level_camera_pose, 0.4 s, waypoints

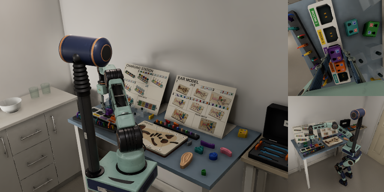R -290 859 1797, 0 100 0, 67 0 75, 49. Base. Camera 935, -2 40 92, 100 5 0
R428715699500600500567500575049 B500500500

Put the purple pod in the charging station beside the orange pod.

R428715699500600500567500574040 B499500500
